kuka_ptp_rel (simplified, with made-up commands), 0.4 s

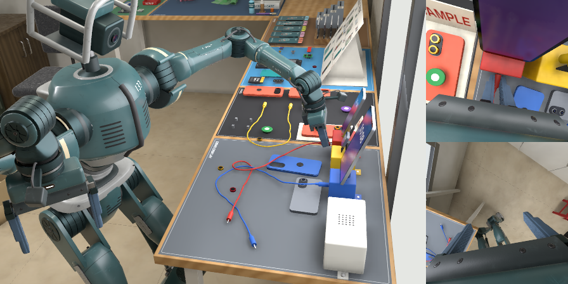R joints 149 70 -119 95 -69 115 -125, 373 -420 314, 1 -1 -100, -50 -86 1, 110. L joints 109 74 -121 93 -96 64 -139, 492 469 44, 27 9 -96, 33 -94 0, 12. Torso joints 330. Base. Camera 936 -747 818, -50 70 -51, 83 55 -7

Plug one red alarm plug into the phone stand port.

R: PTP_REL {A1 -0.11, A2 -0.15, A3 -0.03, A4 -0.12, A5 0.02, A6 -0.08, A7 -0.03}
L: PTP_REL {A1 -0.66, A2 -1.09, A3 0.25, A4 -1.89, A5 0.83, A6 -0.44, A7 -0.92}
L: GRIP(0.4)
SET_base({forward -0.4, left -0.1, turn_left 0.03})
